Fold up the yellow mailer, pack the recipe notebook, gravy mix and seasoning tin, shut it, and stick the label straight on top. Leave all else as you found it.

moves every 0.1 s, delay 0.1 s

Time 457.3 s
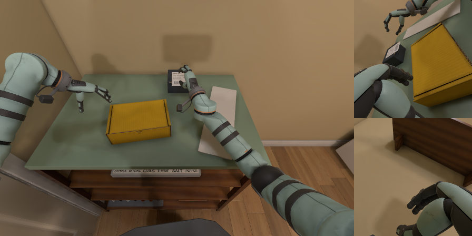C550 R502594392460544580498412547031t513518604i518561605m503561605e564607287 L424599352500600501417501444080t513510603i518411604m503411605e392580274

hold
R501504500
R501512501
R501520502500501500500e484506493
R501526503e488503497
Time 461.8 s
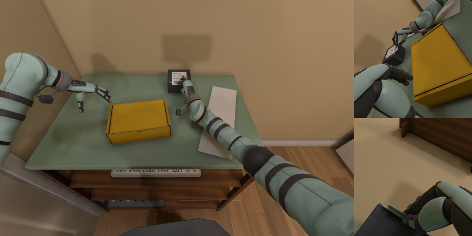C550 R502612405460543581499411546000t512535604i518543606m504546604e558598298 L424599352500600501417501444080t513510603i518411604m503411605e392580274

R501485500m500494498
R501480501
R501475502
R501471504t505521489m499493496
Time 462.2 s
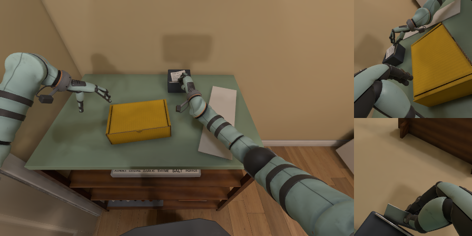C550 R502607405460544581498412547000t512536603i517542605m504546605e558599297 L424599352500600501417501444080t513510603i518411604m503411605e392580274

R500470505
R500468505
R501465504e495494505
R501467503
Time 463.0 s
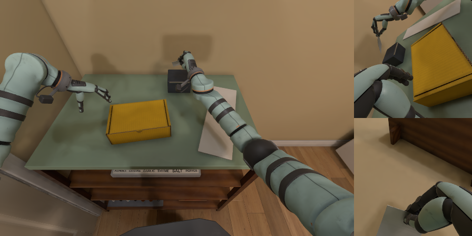C550 R502585410460544581498412547000t511536603i517542605m503546604e558594301 L424599352500600501417501444080t513510603i518411604m503411605e392580274

hold
hold
hold
hold
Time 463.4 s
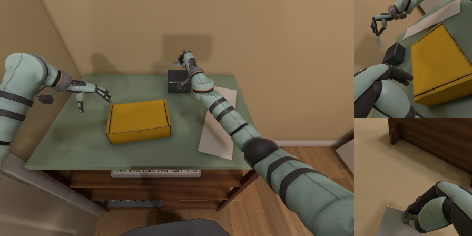C550 R502584410460544581498412547000t512536603i518541605m503545604e558594301 L424599352500600501417501444080t513510603i518411604m503411605e392580274

hold
R502497498
hold
hold
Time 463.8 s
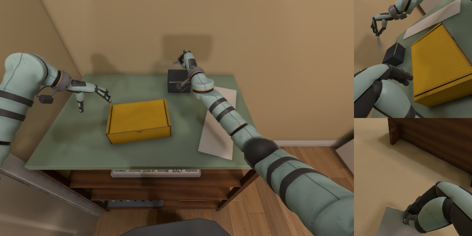C550 R502584410460544581499412547000t512536603i518541605m503545604e559594301 L424599352500600501417501444080t513510603i518411604m503411605e392580274

hold
R497498492500500501500 L503499501500501500500t500495501i499509501m500505500
R493498483500500502500 L507500504500503500500t500489501i499515501m500511500
R487499470499499503500 L512501508500505500500t500488501i500514501m500512500
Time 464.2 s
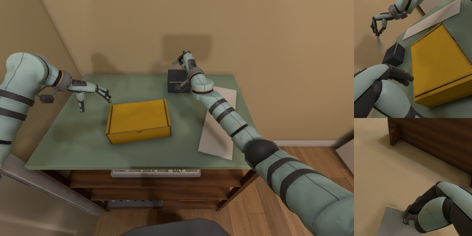C550 R500584406460543581500412547000t512536603i518541605m503545604e560596300 L425599353501600500416501446075t513505604i517420605m503416605e394580275

R481499459499499504500 L516502512500506500500t499488500i500512500m500512500
R479499454499499505500e501521480 L518503514500507500500t499489500i500512500m500512500
R477499452498499506500e496521479 L519503514501507500500t500488500i500511500m500512500
R475499451498499506500e491521476 L519503514501507500500t500488500i500512500m500512500
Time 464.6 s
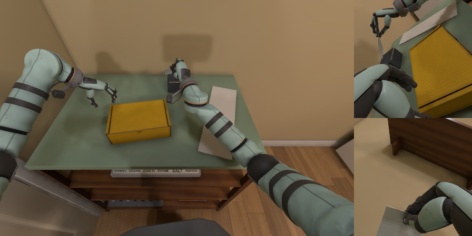C550 R491585387456542579505413550000t512536603i518541605m503545604e561605291 L432601360501600500411501455045t512491605i517435605m503431605e401578282

R476499452499499506500t507522488m501494497e491518478 L517502513500507500500t500489500i500512500m500512500
R476499452499499506500e497512484 L513501510500505500500t500490500i500511500m500513500
R475500452499499506500e500507490 L509500506501503500500t500490500i500506500m500508500
R475501454499499505500e495507490 Lt500493500i500504500m500506500
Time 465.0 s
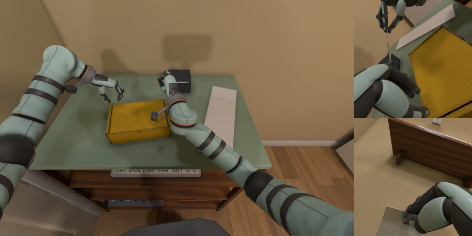C550 R482585369452541578511415551000t512536603i518541605m503545604e559610284 L437602364501600500408501462021t513480605i518447606m503445606e407575287

R474502457499499504500e486509485
R470504466499499503500e478508485 Lt500499499
R469507477e475505489 Lt501494499i500504499m500503499
R474511486500500501500e479502493 L501499499t500498500i500500499m500501500
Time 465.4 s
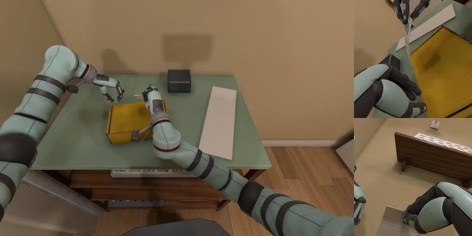C550 R469587353449539577516417553000t512536603i518541605m503545604e554614278 L438602365501600500407501462012t513474604i517450606m503449606e408575288

R480512491 Li500499500
R490509495
R498506498
R501502499
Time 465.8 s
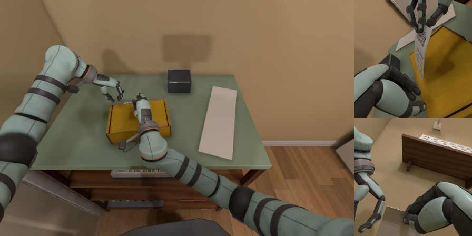C550 R462592349449539577516417553000t512536603i518541605m503545604e547615275 L438603365501600500407501462010t513472605i518449605m503449606e408575288

hold
hold
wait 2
R501498500
R501499500t508522489
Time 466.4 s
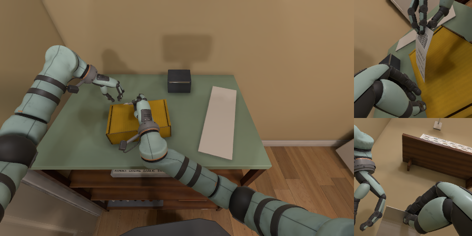C550 R462593349449539577516417553000t512536603i518541605m503545604e547615275 L438603365501600500407501462010t513472605i518449605m503449606e408575288

hold
hold
hold
R502500499
R502504499500499500500
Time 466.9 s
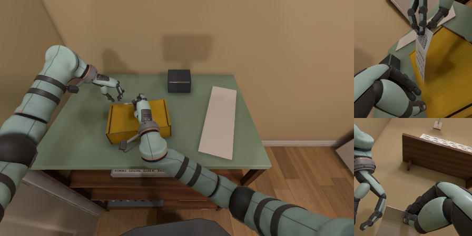C550 R462593350449539577516417553000t512536603i518541605m503545604e547615275 L438603365501600500407501462010t513472605i518449605m503449606e408575288

R503508497
R503510495
R503512493
R503513491
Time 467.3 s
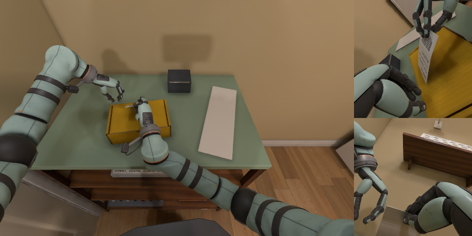C550 R463596349448539576516417553000t513536603i518541605m503545604e548616273 L438603365501600500407501462010t513472605i518449605m503449606e408575288

R502514491
R502514492
R502513492
R502513493
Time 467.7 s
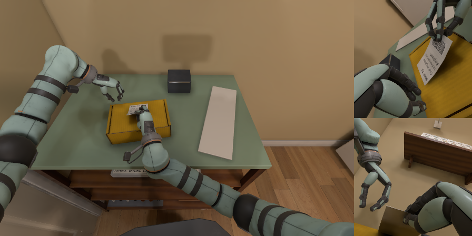C550 R463603345448539576516417553000t513536603i518541605m503545604e550618270 L438603365501600500407501462010t513472605i518449605m503449606e408575288

R502510495
R502506497e503500502
hold
hold
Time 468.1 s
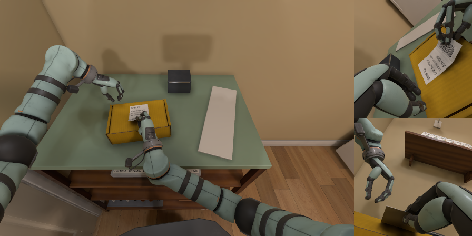C550 R464608343448539576516417553000t513536603i518541605m503545604e551618268 L438603365501600500407501462010t513472605i518449605m503449606e408575288

hold
L509499498
L517501497
L527502497
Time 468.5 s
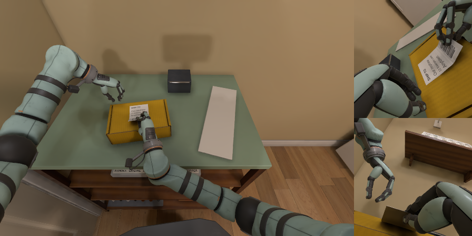C550 R464608343448539576516417553000t513536603i518541605m503545604e551618269 L439603365501600500408501462010t513472605i518449605m503449606e409575288

L534502496
L535504495
L532506496500499500500
L524509496
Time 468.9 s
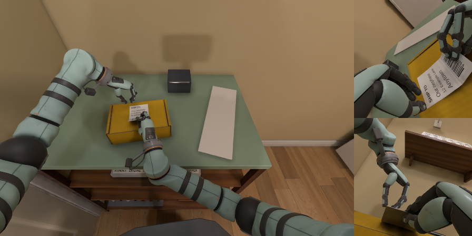C550 R464608343448539576516417553000t513535603i518541605m503545604e551618269 L452605364501600501407501462010t513472605i518449605m503449606e413578289

L514512497
L507512498
L503509498
L502506498
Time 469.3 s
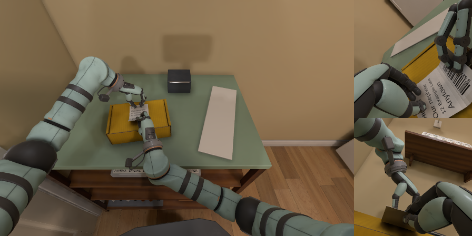C550 R464608343448539576516417553000t513535603i518541605m503545604e551618269 L459610363501600500408501461010t513472605i518449605m503449606e416582288

L501504499
hold
hold
Rt506517493i498485493m500495498 Lt501499500
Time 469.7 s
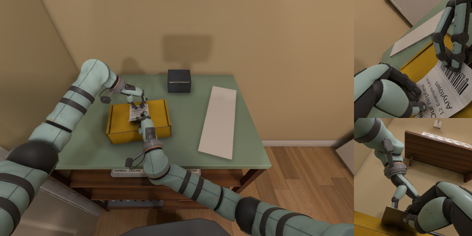C550 R464608344448539576516417553000t513535603i518541605m503545604e551618269 L460611364501600501408501461011t512473605i518449605m503450605e417582289

Rt502506498i499495498m500498499
R501498499t500499500i500501500m500501500 L500503499m501499500
Rt500499500 Lt501498500
Rt500498500i500501501m500502500
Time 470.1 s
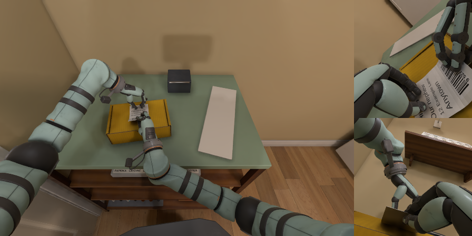C550 R464608344448539576516417553000t512534604i518543606m503547605e551618269 L459611364501600501408501461011t513473605i518449605m504450605e417582289

Rt501498500i500502500m500503500 Lm500499500
Rt501494500i500507500m500506500
Rt501487500i500514500m500509500
Rt501486500i500514500m500506500
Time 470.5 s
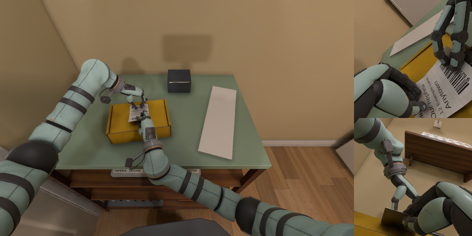C550 R464608344448539576516417553003t512532603i518544606m503550604e551618269 L459611364501600501408501461011t513472605i518449605m504449605e417582289

Rt501488501i500508500m500503501
Rt502491501 Lt500498499m499500500
Ri500500499
Rt503497500
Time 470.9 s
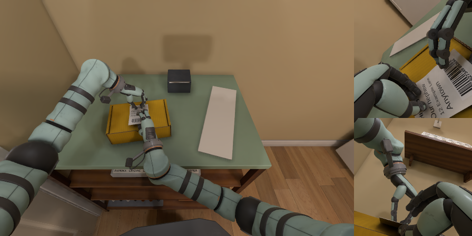C550 R464608344448539576516417553026t511518604i518557606m503556605e551618269 L459611364501600501408501461011t513472605i518449605m504449605e417582289

R500497498t503499500
R500496498t502500500
Rt502501500 Lt500498500m501500501
R501497497t502502501
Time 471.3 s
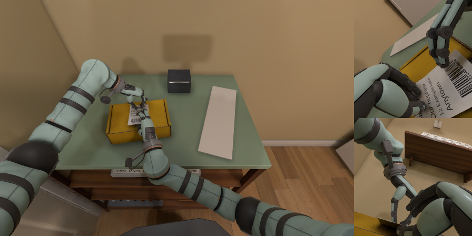C550 R464607344448539576516417553027t512517604i518556605m503556605e551618269 L459611363501600501408501461010t513472604i518450605m503449605e417582289

R501497496
R501498496t502502500
R501499497t500504500
R501499499t499504500
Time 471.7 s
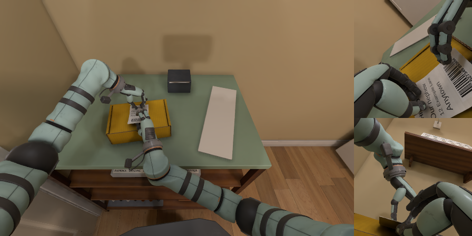C550 R464607342448539576516417553025t514519605i518556605m503556605e551619268 L459611364501600501408501461010t513472604i518449605m504450605e417582289

hold
hold
Lm499499500
hold
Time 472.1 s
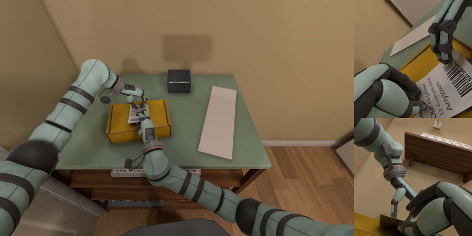C550 R464607342448539576516417553021t513522605i518556605m503556605e551619268 L459611364501600501408501461010t513472604i518449605m504450605e417582289

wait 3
R502499500
hold
R503499499
R503500498 Lm501499501
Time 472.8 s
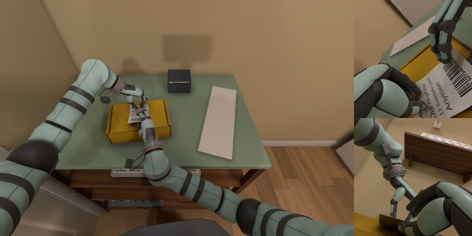C550 R464607342448539576516417553021t513523605i518556605m503556605e552619268 L459611364501600501408501461010t513472604i518449605m503449605e417582289

R502500497 Lt499499500
R502499496
R502499495 Li501500500
R501500495
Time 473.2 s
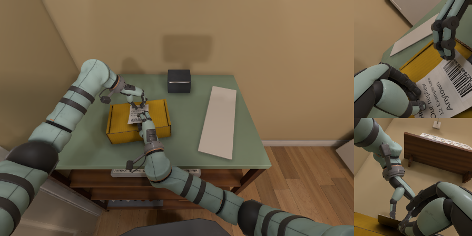C550 R465607341448539576516417553021t513523605i518556605m503556605e552619267 L459611364501600501408501461010t513472604i518449605m504449605e417582289

R501500497 Lt499500500
Li499500500
Li499500500
hold
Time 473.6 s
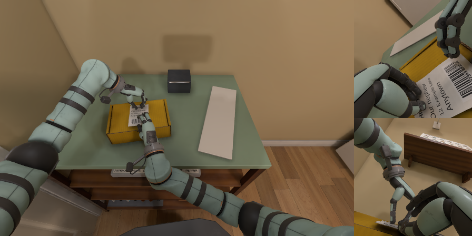C550 R465607340448539576516417553021t513523605i518556605m503556605e553619267 L459611364501600501408501461010t513472605i518449605m504449605e417582289

Lm499498501
hold
hold
R502497496 L500503499500499500500
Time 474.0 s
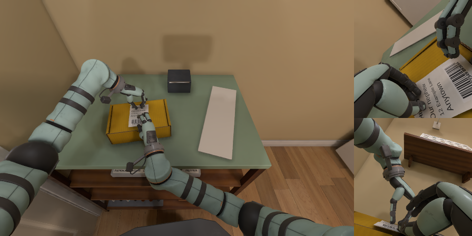C550 R465607340448539576516417553021t513523605i518556605m503556605e553619267 L459611364501600501408501461010t512472604i517449605m503449605e417582289

R503496493 L500503499500497500500
R507493489 L500503499499496500500
R513490486 L500503499499496500500
R521488486 Lt501500500
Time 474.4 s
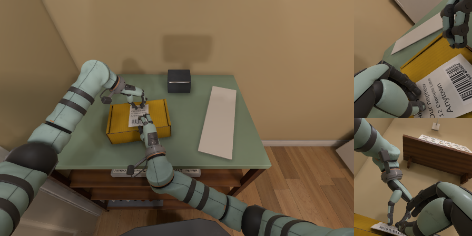C550 R468605336448539576516417553021t513523605i518556605m503556605e554620264 L459611363501600500410501457010t512472604i517449605m503449605e416583288

R527486487e525502492 L500502499
R531485489 L500499500500501500500
R530486490 L500495498500502500500t502500500m500499501
R523488493 L501492490500504500500
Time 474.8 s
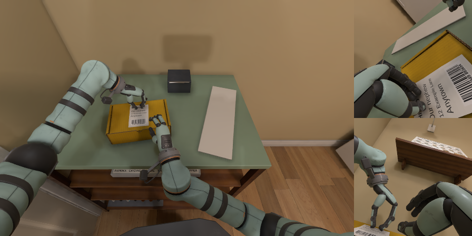C550 R479600331448539576515417553021t513523605i518556605m503556605e564621260 L459611363501600500410501457010t512472604i517449605m503449606e416583288

R514492495 L502492481500504500500m501500500e494507493
R506495496 L502497476500503500500m500501499
L503502477m500501499
R500499499 L502506485t499500500
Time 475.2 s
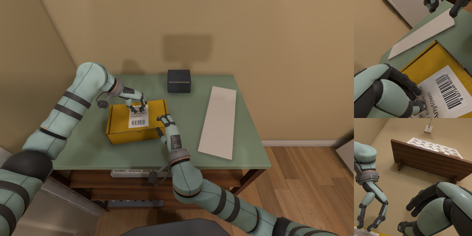C550 R485597329448539576515417553021t513523605i518556605m503556605e570621257 L460610355501600501408501462010t513472604i517449605m503449606e413586285

L501507494
L501505499
hold
hold
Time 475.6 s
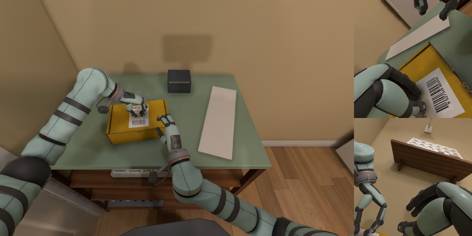C550 R485597330448539576516417553021t513523605i518556605m503556605e570621258 L461612353501600500408501462010t512472604i517449605m503449605e412588283

hold
L500498498
L501494496
L502491490t501500500
L503491483
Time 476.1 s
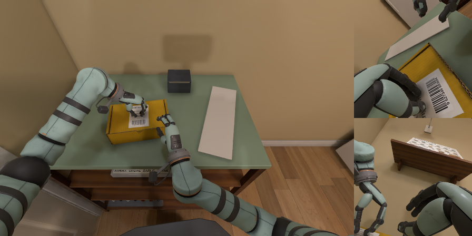C550 R485598329448539576516417553021t513523605i518556605m503556605e570621257 L461611352501600500408501462010t512472604i517449605m503449605e411588282

L504497479
L503503481
L502507488
L501508495
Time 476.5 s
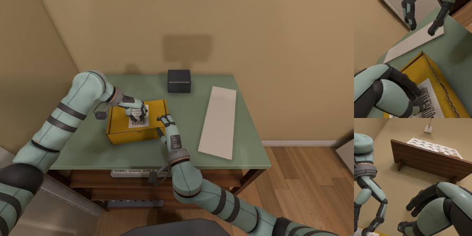C550 R485597329448539576516417553021t513523605i518556605m503556605e570621258 L462610345501600501408501462010t513472604i517449605m503449605e407591278

L501505498
L501503499
hold
hold
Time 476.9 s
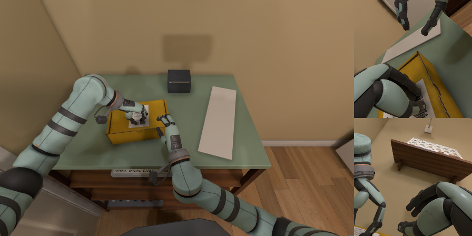C550 R485597330448539576516417553021t513523605i518556605m503556605e570621258 L463612344501600500408501462010t513472604i517450605m503449605e407592277

hold
Rt499495500i500505501m500506500 L501500500t500507501i501493500m500493501
Rt499489500i500510501m500511500 L501495500t500514500i501485499m501486500
R503497500t500484500i500515500m500516500 L499485500t500522499i501481499m501482499
R506495499t500482500i500517500m501517500 L496474499500499500500t500520499i500482500m500480499e496490506
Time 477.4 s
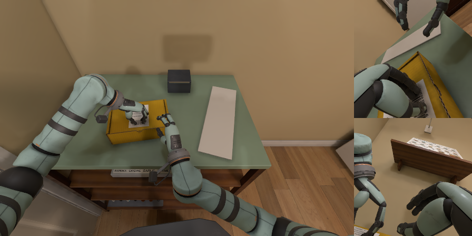C550 R485598330448539576516417553030t513518605i518561606m503561606e570621258 L463611344501600500408501462021t513477605i518443605m503443605e407592277

R511492498t500482499i500517499m501517499 L488470497500494500500t500517500i499484501m500483500
R516489498t500488499 L481470495500489500500t500513500i499486500m499486500
R518488499500500500500m500506500e516496502 L473473494500484500500m500492500
R518488499i500502500e516495503 L469476493500480500500i500496500m500496500
